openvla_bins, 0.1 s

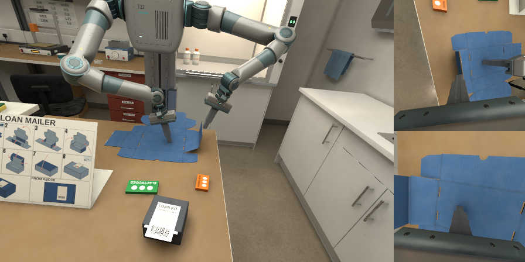R -149 51 1025, 17 84 51, -99 14 10, 0. L 44 -28 984, -42 77 48, -91 -37 -21, 0. Base. Camera 1388, 9 -85 -52

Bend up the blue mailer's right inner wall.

123 117 134 128 130 125 0 126 119 144 127 135 117 1 128 128 128
